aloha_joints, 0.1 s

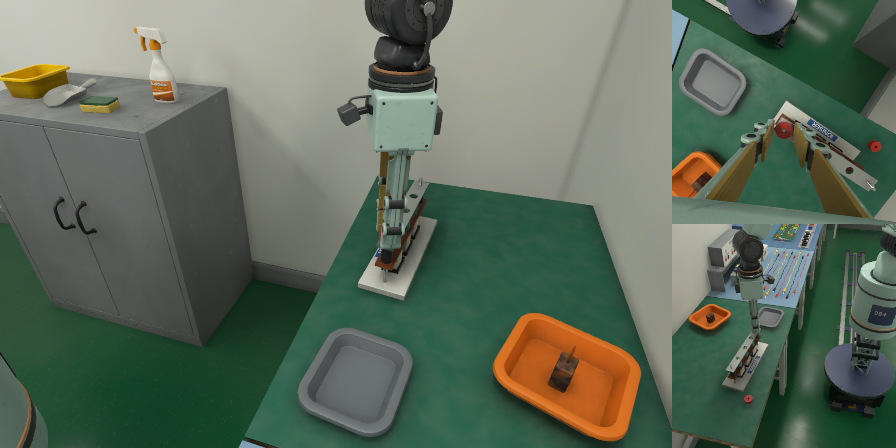R joints 52 39 110 0 32 -162, 478 -573 138, 0 0 -100, 94 34 0, 39. Torso joints 148. Base. Camera -114 -667 543, 79 25 -56, 30 -95 0
[0.907, 0.680, 1.912, -0.002, 0.550, -2.825, 0.22, 0.148, 0.000, 0.000, 0.000]

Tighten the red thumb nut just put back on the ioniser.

[0.907, 0.680, 1.912, -0.002, 0.550, -2.875, 0.22, 0.148, 0.000, 0.000, 0.000]
